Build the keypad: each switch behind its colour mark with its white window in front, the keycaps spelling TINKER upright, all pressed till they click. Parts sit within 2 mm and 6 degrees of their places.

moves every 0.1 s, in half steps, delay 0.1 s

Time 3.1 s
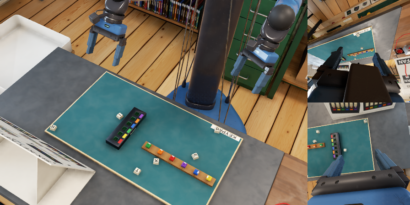C549 R469703470475589461413497549094e533674552 L587704448471591470548487413094e638674534

hold
B502499496
B508495484
B516490469
B524486455
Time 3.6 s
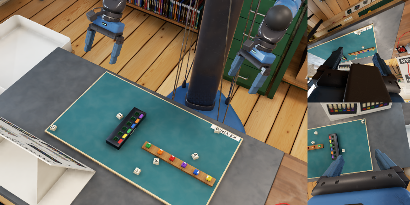C549 R465703473473588461415497552094e531674552 L582703447470591471545487412094e636674531

B529483445
B532480438
B532479436
B531480439
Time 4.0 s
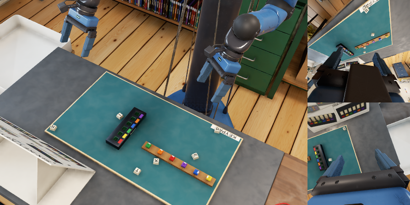C549 R440704483467589467425497566094e521674551 L551704437466591477529487405094e621674514

B527483445
B522486455
B516491468
B509495483
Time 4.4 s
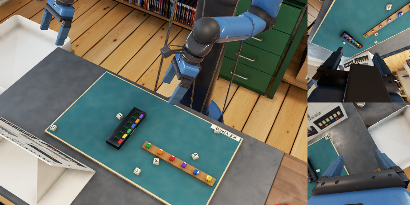C549 R420704497463589472436497577094e510674552 L522704435463591483514487402094e603674498

hold
hold
hold
hold
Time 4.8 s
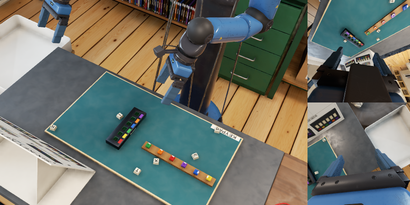C549 R419703499462589473437497578094e508674552 L520704435462591483512487402094e599674496

hold
hold
hold
hold
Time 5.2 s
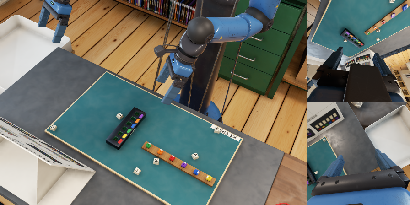C549 R419704499462589473437497578094e508674552 L520704435462591483513487402094e599674496

hold
L502498501500500500460
L502500497498502496460
L503502488495506492460
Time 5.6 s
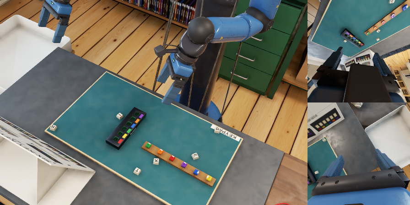C549 R419703499462588473437497578094e508674552 L520704435463591483512487402093e599674496

L509504470491512488460
L517506452485522482460
L523512435482532475472
L527518425485538470500
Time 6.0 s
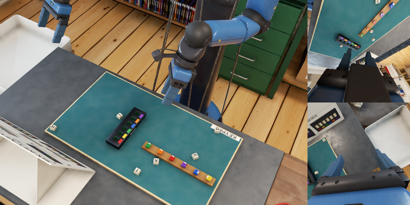C549 R419704499462589473437497578094e508674552 L523705427471593479497478403036e596674493

L528522419499542467500
L528524419511546462500
L523524430518542466500
L517522445523534474500
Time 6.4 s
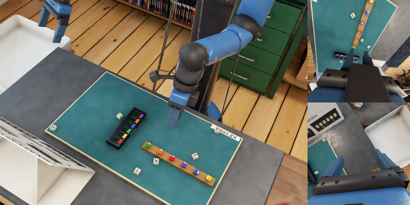C549 R419703499462588473437497578094e508674552 L529710410490599488460485410030e585671479

L512514465518522483500
L508504484510510492500
hold
hold
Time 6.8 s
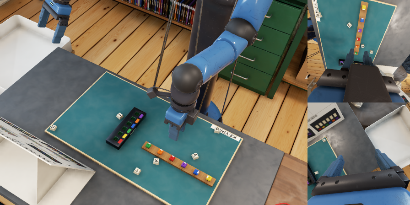C549 R419704499462589473437497578094e508674552 L531713403500600500447500415030e578667467

hold
hold
hold
hold
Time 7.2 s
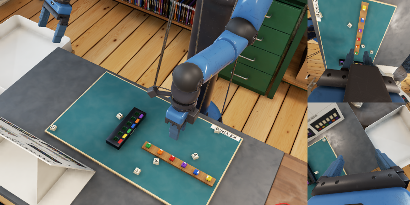C549 R419704499462589473437497578094e508674552 L531713403500600500447499415030e578667467

L498500499
hold
hold
hold
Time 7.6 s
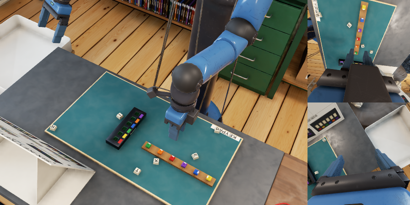C549 R419704499462589473437497578094e508674552 L530713403500600500447499415030e578666467

hold
R500502500 L501504498
R500512500e500514500 L501514498e498514499
R500528500e500530500 L500528500e498530499
R500540500e500540500 L499540502e500540500
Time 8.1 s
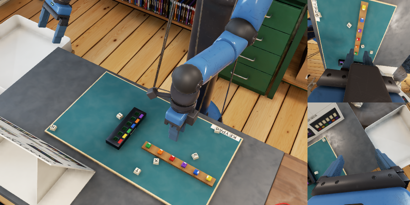C549 R419705499462589473437497578094e508675552 L530715403500600500447499415030e578667467

R500550500e502540501 L500548500e500542500
R500550500e503540502 L500548500e500542500
R500542500e502540501 L500542500e500540500
R502536501e500540500 L500538500e500540500
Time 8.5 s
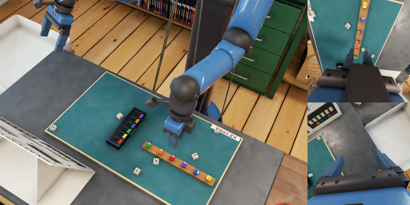C549 R419715499462589473437497578094e509684552 L530725403500600500447500415030e578676467

R502538501e500540500 L502540501e500540500
R500538500e500540500 L502538501e500540500
R500538500e500540500 L500538500e498540499
R500538500e500540500 L500538500e498540499
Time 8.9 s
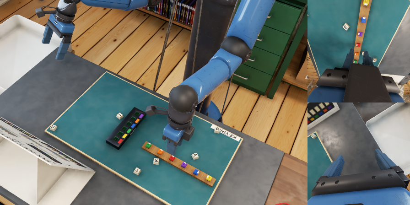C549 R419724499462589473437497578094e509693552 L531734403500600500447499415030e578685467

R500540500e500540500 L500540500e498540499
R500534500e498540499 L500534500e498540499
R500522500e497536498 L500520500e497534498
L500506500
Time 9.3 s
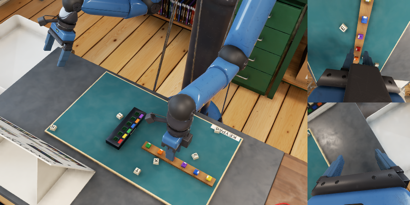C549 R419733499462589473437497578094e509702552 L530742403500600500447500415030e578694467

hold
hold
hold
hold
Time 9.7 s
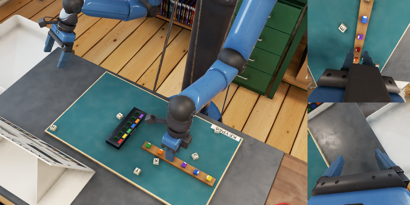C549 R419733499462588473437497578094e508704552 L530743403499600500447499415030e578696467

L501516503
L501532505500498500500
L502530504
L502520501
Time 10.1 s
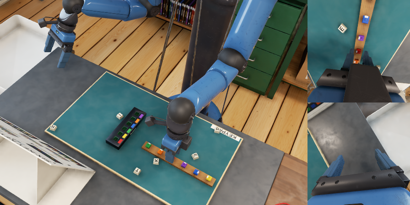C549 R419734499462589473437497578094e508704552 L531747403500600500448500415030e578697467

hold
L500502500
L500500500500500500470
hold
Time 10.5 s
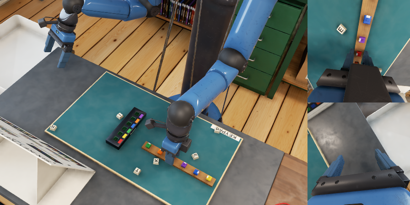C549 R419734499462589473437497578094e508704552 L531749403500600500448499415030e578697468

hold
hold
hold
hold
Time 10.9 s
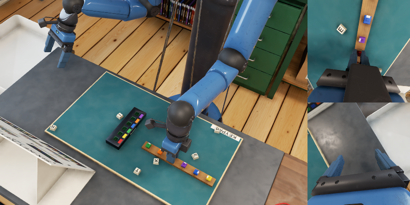C549 R419734499462589473437497578094e508704552 L531749403500600500448500415013e578697468

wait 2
L500484500
L499466502497500501500
L493448503488506509500
L487438506476514516500
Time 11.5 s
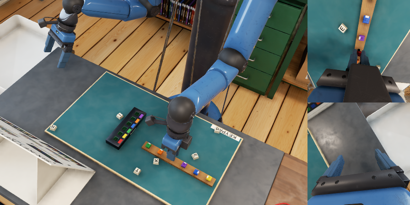C549 R419734499462589473437497578094e508704552 L530744403498600497448497415013e578697468

L470444510462530524500
L453458516451546527500
L435478522450560521500
L423492526453568512500
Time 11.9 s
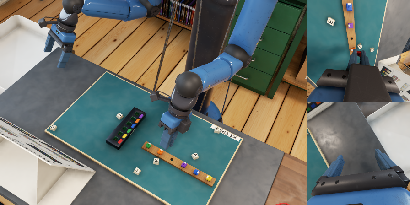C549 R419733499462589473437497578094e508704552 L523733406477593472431464438013e585701479

R500500500 L419500526463572499500
L419500526473570486500
L419502526484570476500
L418500528494570468500
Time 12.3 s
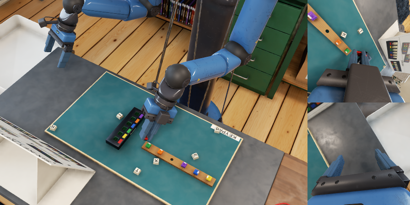C549 R419733499462588473437497578094e508704552 L505733412463587466410458492013e586702484

L421500527508568456500
L426500526519566446500
L438498521524556449500
L455500517523542458500
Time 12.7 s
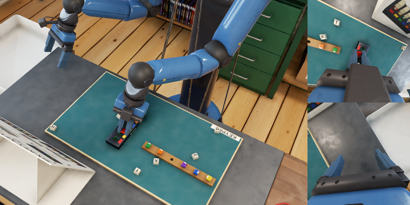C549 R419733499462588473437497578094e508704552 L488733418483598488408489539013e566694472

L475508511515524474500
L491518504507510488500
L502526501
L502528501500500500500
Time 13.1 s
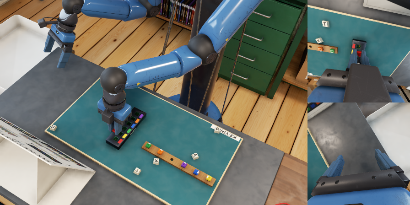C549 R419734499462589473437497578094e508704552 L483736420500600499415500552013e550683464

L502526501
L498516499
L498508499
L500502500
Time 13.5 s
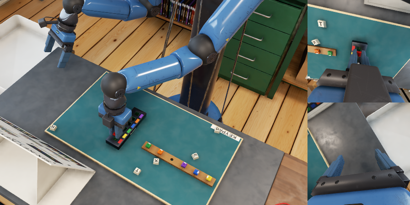C549 R419734499462589473437497578094e508704552 L483741420500600499415500552013e550683464

hold
hold
hold
hold
L499510497
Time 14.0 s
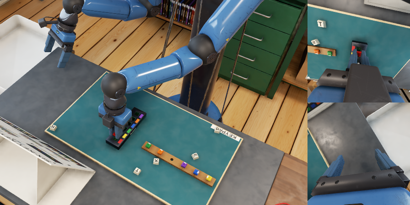C549 R419733499462589473437497578094e508704552 L484741420500600499415500552013e551683464

L499520497
L499518497
L500514500
L502512501
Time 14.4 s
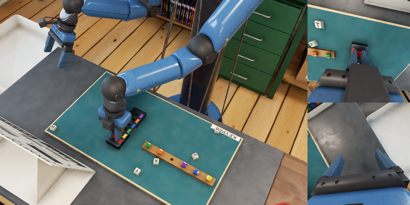C549 R419734499462589473437497578094e508704552 L483745419500600499415500552013e550683464

L500514500
L500516500
L500518500
L500522500
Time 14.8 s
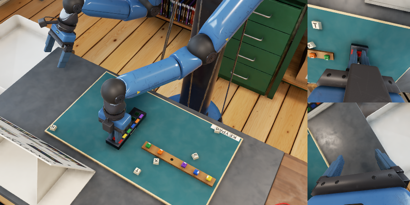C549 R419733499462588473437497578094e508704552 L483747419500600499415500552013e550682463

hold
L500510500
L502498501
L502494501
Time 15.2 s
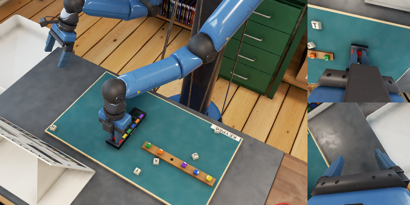C549 R419733500462588473437497578094e509704552 L483747420500600499415500552013e550682463

hold
L500492500
hold
hold
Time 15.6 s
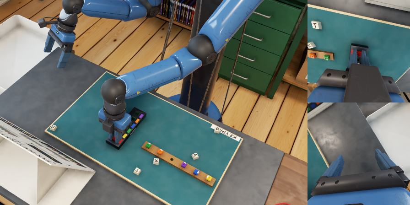C549 R419734499462589473437497578094e508704552 L483747420500600500415500552013e550683464

hold
L500502500
L500504500500500500516
hold
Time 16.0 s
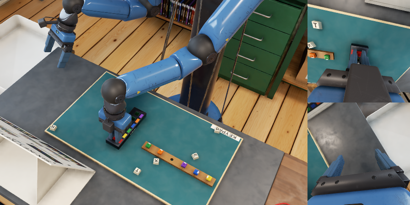C549 R419734499462589473437497578094e508704552 L483747420500600499415500552013e550683464

hold
hold
hold
hold
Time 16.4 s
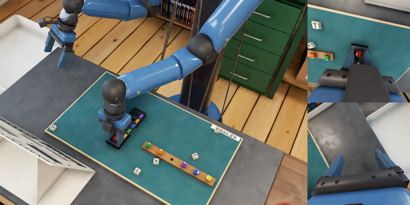C549 R419733499462589473437497578094e508704552 L483747419500600499415500552029e550683464

hold
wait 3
L502500501
hold
hold
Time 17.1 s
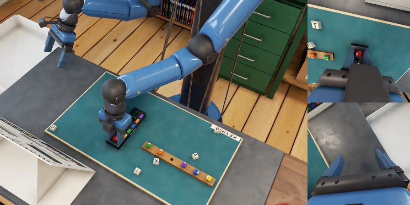C549 R419734499462589473437497578094e508704552 L484747420500600499415500552029e550683464

hold
L500486500
L500470500499500502500
L508454498492502514500
L521446492483502525500
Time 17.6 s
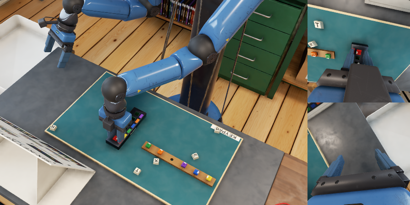C549 R419734499462589473437497578094e508704552 L483744420499600499415500552029e551683464

L546456481473502533500
L568466473467502539500
L592480464465502535500
L611492452463500527500
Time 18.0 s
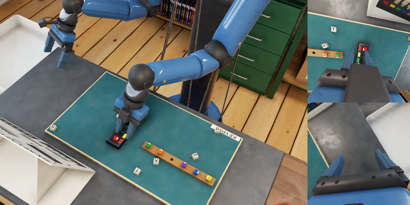C549 R419734499462589473437497578094e508704552 L493734416476595481417489555029e569696473

L623500448469498512500
L625500447481498496500
L624500446492496486500
L624502446500494481500
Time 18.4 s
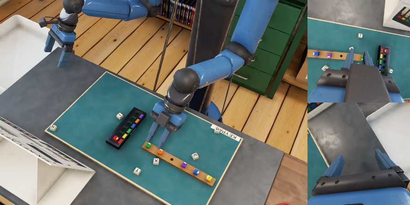C549 R419733499462588473437497578094e508704552 L518733405466586462418493557029e589703485

L624502446515494474500
L624504446534494467500
L612510450544496466500
L593522458547498472500
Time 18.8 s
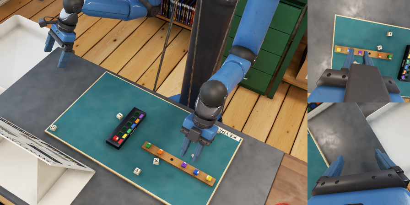C549 R419733499462588473437497578094e508704552 L545733393484595472415502553029e589701477

L563530473537498481500
L536534487523498488500
L516530496510498495500
L504522500
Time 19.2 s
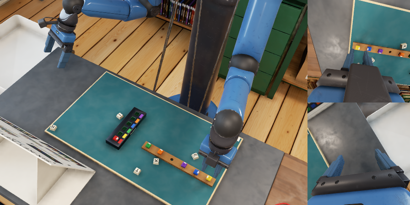C549 R419734499462589473437497578094e508704552 L559740386499600499415500553029e587696461

L502512501
L500506500
L500502500
hold
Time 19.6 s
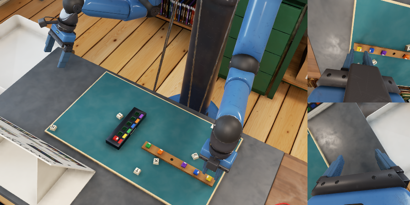C549 R419733499462589473437497578094e508704552 L560743386500600500415500552029e587696461

hold
L498510499
L497526498
L497530498
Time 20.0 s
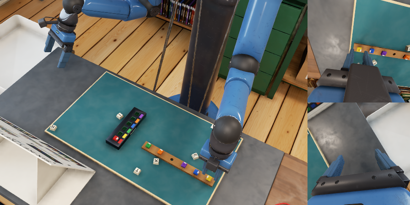C549 R419734499462589473437497578094e508704552 L560744386500600500415500552029e587696461

L500522500
L500512500
L500504500
hold
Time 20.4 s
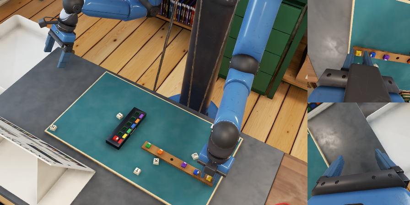C549 R419734499462589473437497578094e508704552 L560749386500600500415500552029e587696461

L500498500500500500470
hold
L500500500
hold
hold
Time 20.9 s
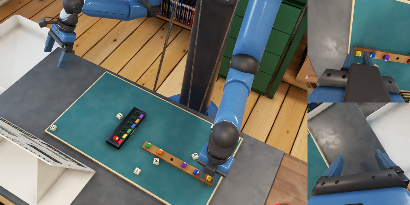C549 R419734499462589473437497578094e508704552 L560749386500600500415500552025e587696461

hold
hold
hold
L500484500
L500464500497500501500
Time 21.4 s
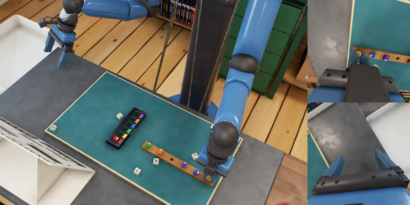C549 R419734499462589473437497578094e508704552 L560749386500600500415500552013e587696461

L496446502485506505500
L489438507472514509500
L476446516456530511500
L461460523447548510500
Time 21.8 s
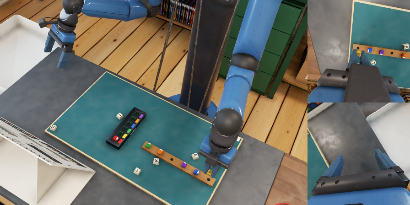C549 R419734499462589473437497578094e508704552 L558739386496599488417503556013e588698466

L447478529447564503500
L438492533454572495500
L435500533466574487500
L435500533477574479500
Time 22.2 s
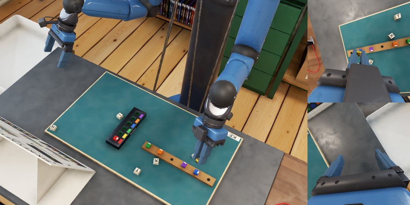C549 R419733499462588473437497578094e508704552 L548733393480589458449527582013e594703486

L435500533482574475500
L435502533483574474500
L435500533483572474500
L434498535482572475500
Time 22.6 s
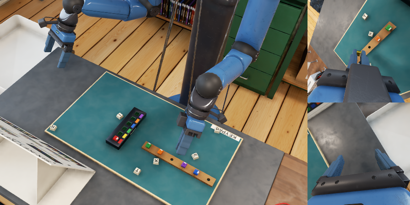C549 R419734499462589473437497578094e508704552 L533733400472586458506545589013e594703488

L436500536479572476500
L437500535479572476500
L435500533479572476500
L435500533478572478500
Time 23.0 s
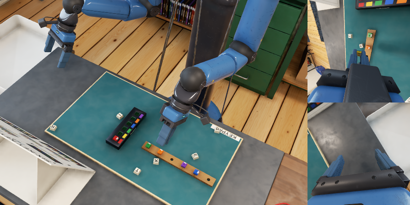C549 R419734499462589473437497578094e508704552 L519733408466586462559551563013e591703487

L437500535477572479500
L435498533477572479500
L435498533485572470500
L437500535497570458500
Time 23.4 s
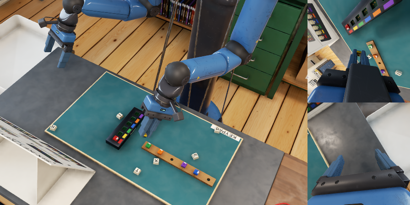C549 R419734499462589473437497578094e508704552 L505733416462586467589544512013e586702485

L438502533511570451500
L442502530521566445500
L455508524523554451500
L469516516519538465500
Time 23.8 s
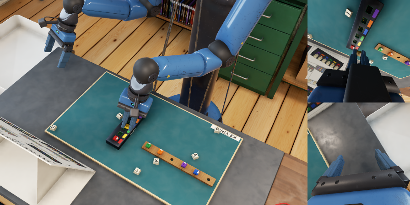C549 R419733499462588473437497578094e508704552 L491734423483598488592512464013e566695473

L486524508511520481500
L498528503504506493500
L502524501501500498500
L502516501
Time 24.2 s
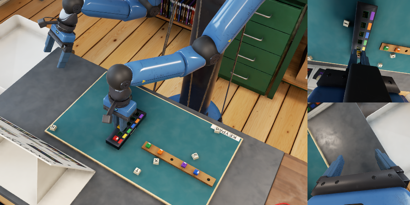C549 R419734499462589473437497578094e508704552 L487739425500600499585500448013e555687468

L500508500
hold
hold
L500500500
